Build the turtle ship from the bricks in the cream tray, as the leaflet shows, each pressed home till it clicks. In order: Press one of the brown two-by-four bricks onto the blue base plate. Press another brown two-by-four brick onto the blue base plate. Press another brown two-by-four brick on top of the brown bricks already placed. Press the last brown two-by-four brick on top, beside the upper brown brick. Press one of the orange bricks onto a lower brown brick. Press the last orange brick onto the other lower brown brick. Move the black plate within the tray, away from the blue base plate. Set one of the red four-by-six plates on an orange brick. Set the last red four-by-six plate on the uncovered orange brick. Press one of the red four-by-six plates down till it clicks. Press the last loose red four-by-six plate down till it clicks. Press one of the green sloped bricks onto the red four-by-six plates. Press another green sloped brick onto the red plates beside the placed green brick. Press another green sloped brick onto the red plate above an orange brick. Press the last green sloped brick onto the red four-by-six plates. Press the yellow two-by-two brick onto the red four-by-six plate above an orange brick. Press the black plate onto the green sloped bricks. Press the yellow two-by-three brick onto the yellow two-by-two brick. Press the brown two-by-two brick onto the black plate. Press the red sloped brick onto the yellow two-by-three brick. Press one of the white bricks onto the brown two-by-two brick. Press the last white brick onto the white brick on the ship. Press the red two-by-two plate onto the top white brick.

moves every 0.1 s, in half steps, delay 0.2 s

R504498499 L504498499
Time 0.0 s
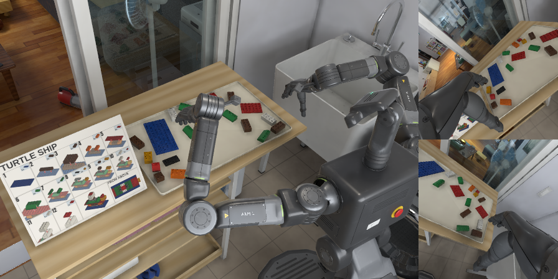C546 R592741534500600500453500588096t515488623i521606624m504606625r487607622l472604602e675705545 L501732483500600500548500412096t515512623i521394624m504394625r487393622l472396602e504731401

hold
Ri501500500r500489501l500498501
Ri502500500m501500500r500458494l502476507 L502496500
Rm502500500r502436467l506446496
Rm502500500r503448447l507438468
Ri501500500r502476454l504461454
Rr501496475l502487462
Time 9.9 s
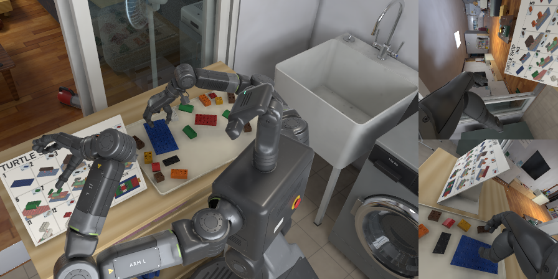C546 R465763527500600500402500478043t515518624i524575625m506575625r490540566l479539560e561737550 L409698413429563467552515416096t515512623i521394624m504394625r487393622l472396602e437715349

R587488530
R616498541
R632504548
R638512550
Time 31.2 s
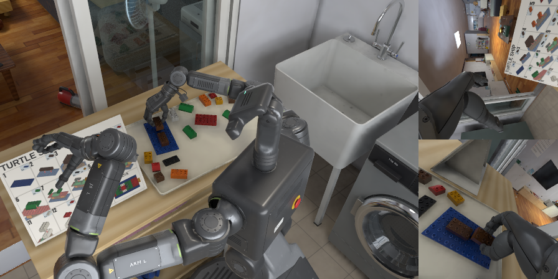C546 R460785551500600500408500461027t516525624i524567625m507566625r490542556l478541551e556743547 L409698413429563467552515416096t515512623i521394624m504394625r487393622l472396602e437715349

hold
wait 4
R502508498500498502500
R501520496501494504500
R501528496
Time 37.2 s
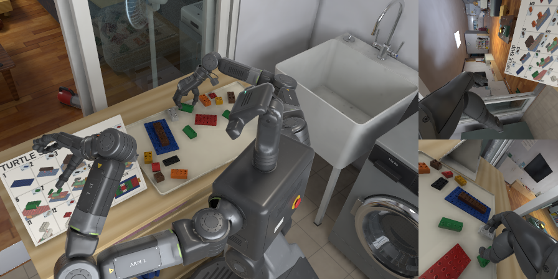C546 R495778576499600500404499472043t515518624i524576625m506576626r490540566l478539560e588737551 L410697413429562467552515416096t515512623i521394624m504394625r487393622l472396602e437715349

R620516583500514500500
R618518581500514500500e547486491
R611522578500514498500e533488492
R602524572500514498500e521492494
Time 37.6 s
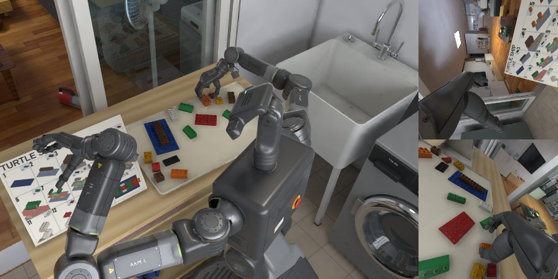C546 R521781595499600500401499483043t515518624i524576625m506576626r490540566l478539560e600736549 L410697413429562467552515416096t515512623i521394624m504394625r487393622l472396602e437715349

R582524557500510498500
R561522541502508500500
R535518524
R516512511
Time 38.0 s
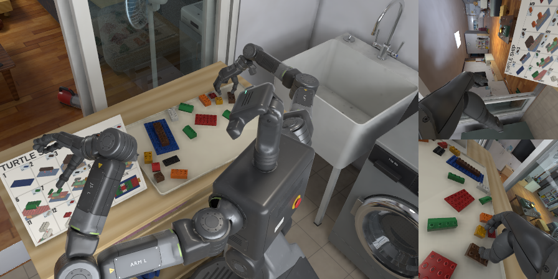C546 R536786606499600499400499490043t515518624i524576625m506576626r490540566l478539560e603735549 L410697413429562467552515416096t515512623i521394624m504394625r487393622l472396602e437715349

R505506503
hold
hold
hold
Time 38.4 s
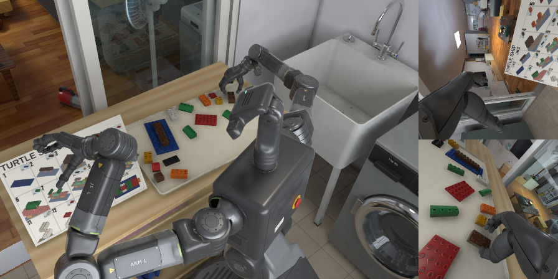C546 R540788609499600500400499492043t515518624i524576625m506576626r490540566l478539560e603736549 L410697413429562467552515416096t515512623i521394624m504394625r487393622l472396602e437715349

hold
hold
R497496496
hold
R497496496
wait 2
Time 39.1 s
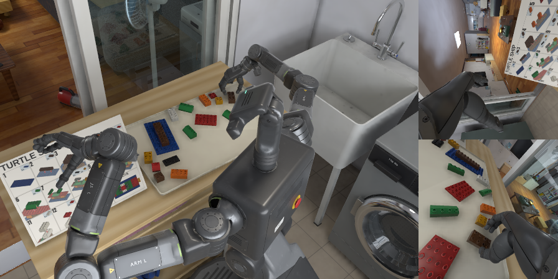C546 R539788609499600500400499491043t515518624i524576625m506576626r490540566l478539560e603735549 L410697413429562467552515416096t515512623i521394624m504394625r487393622l472396602e437715349

hold
R503512495
R505526493500500498500
R505530495
R504524497
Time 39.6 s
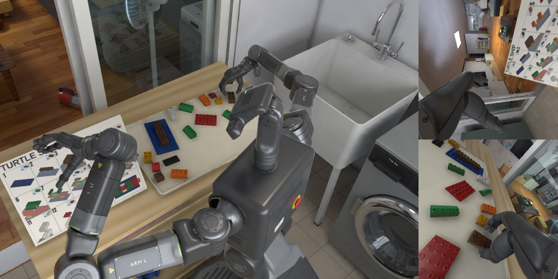C546 R540791608500600500400500491043t515518624i524576625m506576626r490540566l478539560e603736548 L410697413429562467552515416096t515512623i521394624m504394625r487393622l472396602e437715349

R502512498
R500504498
hold
hold
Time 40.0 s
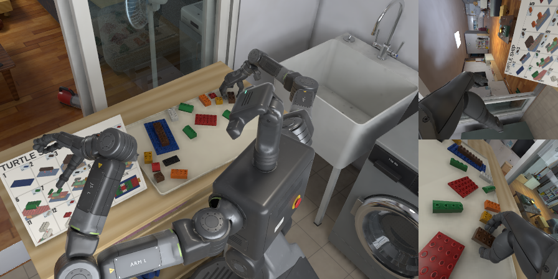C546 R540794608500600500400500491043t515518624i524576625m506576626r490540566l478539560e603737548 L410697413429562467552515416096t515512623i521394624m504394625r487393622l472396602e437715349

hold
Rt500504500i500496500m500494499
hold
Ri500496500m500495500
Rt500503500i500496500m500496500
Rt500503500i500496500m500496500
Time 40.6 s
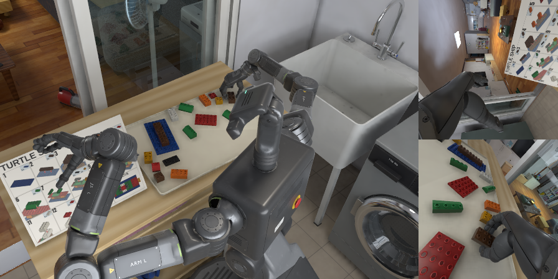C546 R540794608500600500400500491035t515521624i524572625m506571625r490540566l478539560e603737548 L410697413429562467552515416096t515512623i521394624m504394625r487393622l472396602e437715349

Ri500496500m500495500
Rt500503500i500496500m500496500
Rt500499500i500496500m500501500
Ri500501500m500499500
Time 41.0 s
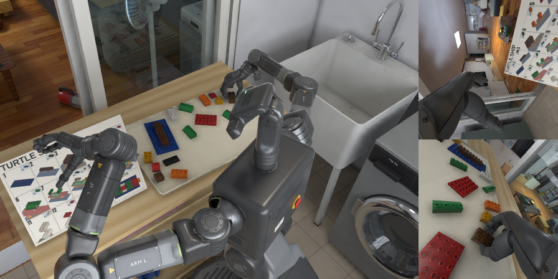C546 R540794608500600500400500491030t515523624i524568625m506567625r490540566l478539560e603737548 L410697413429562467552515416096t515512623i521394624m504394625r487393622l472396602e437715349

Rt500507499i499498500m500497499r500500499l500500499
Rt501514497i499496499m500493498r500500497l501500497
Rt501518496i499492498m500491497
R500492498r500500497
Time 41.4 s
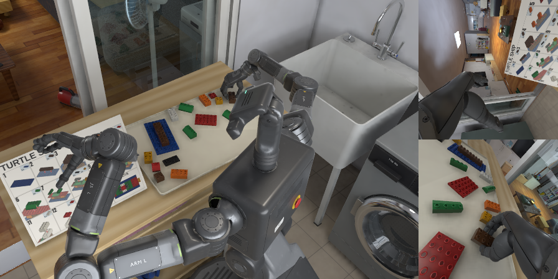C546 R540794608500600500400500491028t515524624i523567625m506566625r490540565l478539559e603737548 L410697413429562467552515416096t515512623i521394624m504394625r487393622l472396602e437715349

R500484498i499491498m500490497r500500497l501501497
R493470493500504500500t501516496
R483458485500508500500r500500497
R466452472500516500500t501517496r500500497l500500498
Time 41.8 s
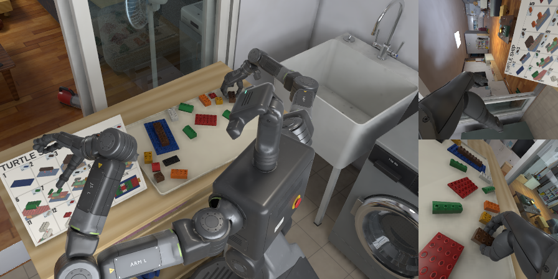C546 R540792608500600500400500492027t515524624i523566625m507565625r490540561l479540555e604736548 L410697413429562467552515416096t515512623i521394624m504394625r487393622l472396602e437715349

R445454458500524500500
R428460443500532500500r500501497l500500498
R413466431500538502500
R399472422500546502500
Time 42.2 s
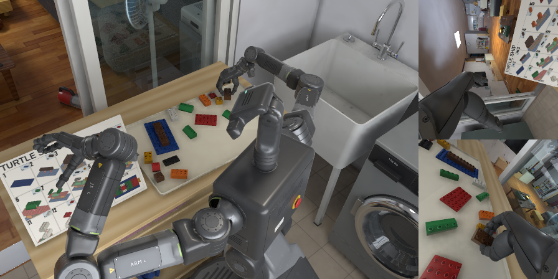C546 R531784601501600500400501506027t515524624i523566625m507565625r490540558l479540553e608733547 L410697413429562467552515416096t515512623i521394624m504394625r487393622l472396602e437715349

R390478416500550500500i499493498r500501499l500501499
R387484412498552500500e460508514
R385488412498552502500e437512520
R385492412500552502500r499501499l500501499e419520522
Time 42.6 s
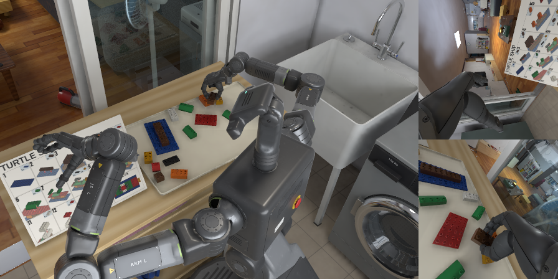C546 R511780585501600500407501536027t515524624i523566625m507565625r490542557l479541551e606733548 L410697413429562467552515416096t515512623i521394624m504394625r487393622l472396602e437715349

R385496412500552500500e394530521
R385498414500554500500e376536514
R385502414500554500500
R387506414500554500500
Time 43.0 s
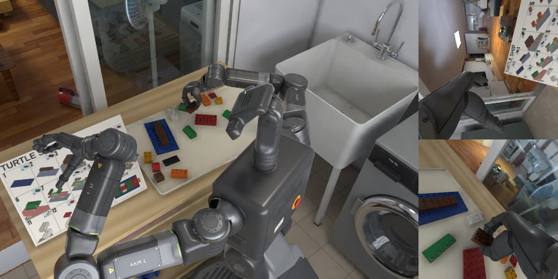C546 R489779568500600499424501565027t515524624i523566625m507565625r490542556l478542551e587738551 L410697413429562467552515416096t515512623i521394624m504394625r487393622l472396602e437715349

R392510417500550500500
R406514427500544502500
R425516439502536502500
R452514461502524500500
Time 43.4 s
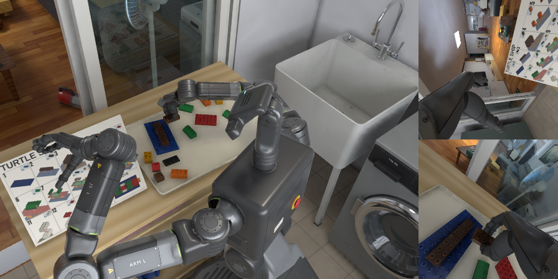C546 R468781552500600499450501587027t515524624i523566625m507565625r490543556l478542551e558744548 L409698413429563467552515416096t515512623i521394624m504394625r487393622l472396602e437715349

R473512477500514500500
R490508492
hold
hold
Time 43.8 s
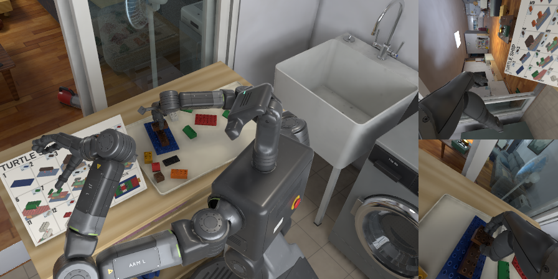C546 R461784546500600500461500592027t515524624i523566625m507565625r490543556l478542551e548747543 L409698413429563467552515416096t515512623i521394624m504394625r487393622l472396602e437715349

hold
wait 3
R504498501
hold
R504500501
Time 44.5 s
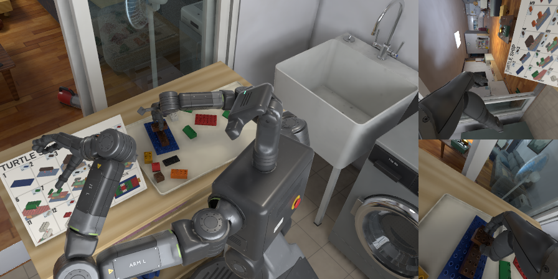C546 R461784546500600500460500592027t515524624i523566625m507565625r490543556l478542551e548747543 L409698413429563467552515416096t515512623i521394624m504394625r487393622l472396602e437715349

hold
hold
hold
hold
